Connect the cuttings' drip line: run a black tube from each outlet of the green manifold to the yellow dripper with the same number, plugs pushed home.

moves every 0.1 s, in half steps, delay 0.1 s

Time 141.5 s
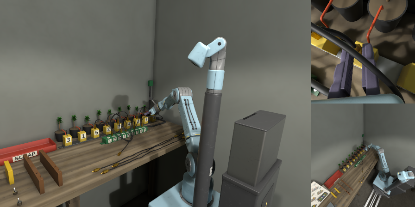C513 R482606608416551518521501598013e542549525

R500538500498498494500
R500542500
R500542500
hold
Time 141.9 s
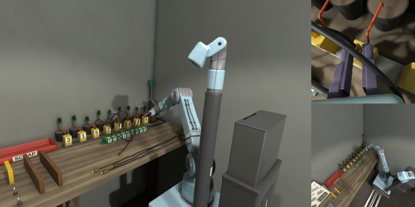C513 R482607608415550517520500598013e542550526

hold
hold
hold
R500514500498500497500
R500502500500500500500
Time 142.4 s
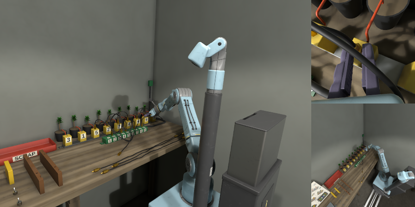C513 R482608608416551517520501598013e542550526

R500498500
R500496500
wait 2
R500498500
R500500500500500500511
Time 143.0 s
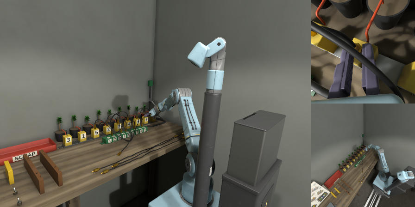C513 R482608608416551517520501598013e542550526

hold
hold
hold
R504498499
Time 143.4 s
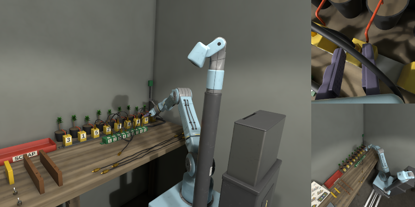C513 R482608608416551517520501598024e542550526

R521480498498504501500
R541456496500508500500
R549424491503516498500
R548402485508522494500
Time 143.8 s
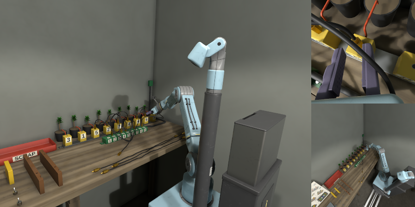C513 R490598607417551523527500596024e545543520

R540390473520508487500
R535394466531486474500
R534412458539470464500
R533432449545458460500
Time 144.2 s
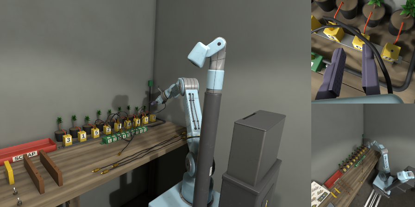C513 R498576600425559530518474595024e547531505

R533466449544454458500
R530490448546452457500
R528500449542450459500
R527502448541448458500
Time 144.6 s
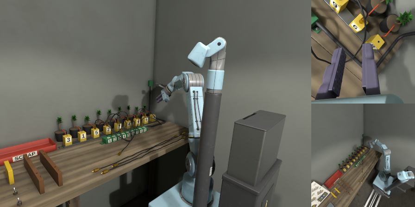C513 R505571588434570527473444578024e550525494

R528502449538446457500
R528500449537444458500
R528502449535442459500
R527502448534442460500
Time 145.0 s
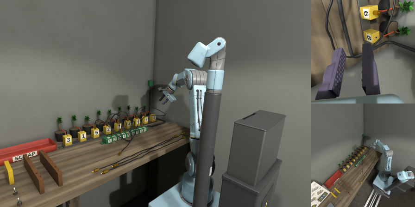C513 R512571577447581525429441538024e552521484

R517502450529440461500
R508502451526438460500
R494506451525436462500
R484508451523434463500
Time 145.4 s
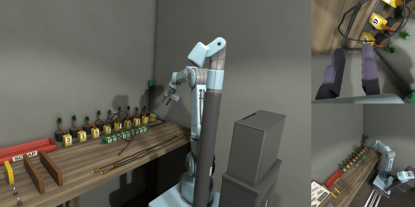C513 R514572566461589522408463487024e553518476

R474508455519434463500
R471508454516432463500
R469508454514432464500
R469508454511430466500
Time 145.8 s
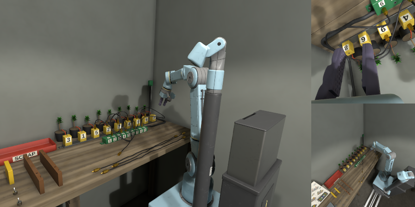C513 R508574556476595519422492438024e551517471

R469510454508430468500
R469510454505428468500
R470510453503428469500
R473512453500428471500
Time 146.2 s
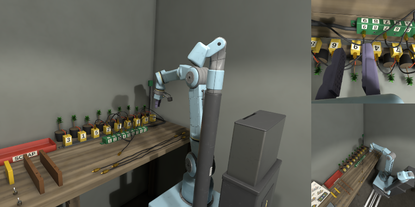C513 R502576545490598514466510407024e549517469

R476512451495428472500
R476514451493428471500
R479516451491430472500
R481514455492434474500
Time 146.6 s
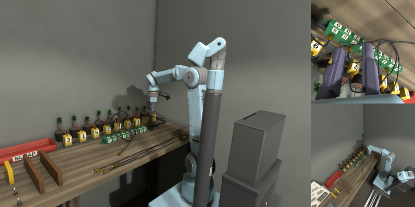C513 R497579534506599509522508403024e547517469

R484510462494446480500
R488506475495462486500
R494504487497480492500
hold
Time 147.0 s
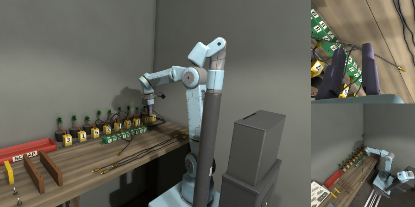C513 R494581528515598509551500414024e545517468

hold
R500500500500500500500
hold
hold
R484510480493492504500
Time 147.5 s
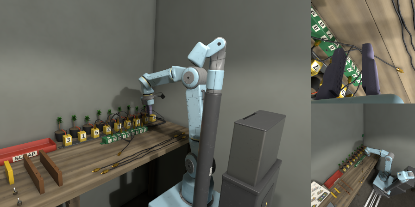C513 R494581528515598509552500414024e545517468

R465520456485482510500
R450528440478472515500
R440534429472468516500
R437538425471466517500
